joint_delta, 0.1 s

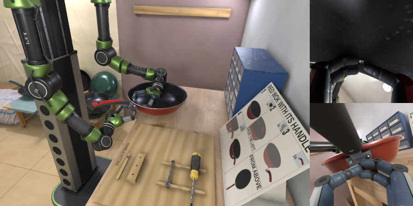R joints -17 -9 50 115 -101 -52, 315 34 929, 57 75 34, 82 -52 -24, 0, tips 0 -7 130, 12 8 131, -12 1 128. L joints 4 -10 91 -113 84 -7, 321 36 943, -56 -78 -30, 83 -49 -26, 7, tips 0 13 129, 12 -13 131, -12 -11 130. Torso joints 753. Base. Camera 699 -742 1439, -29 82 -49, 94 34 2

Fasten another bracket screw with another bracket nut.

Rt500507496i500490494m500498499 L467485572304494818501t500500500i500500500m500499500
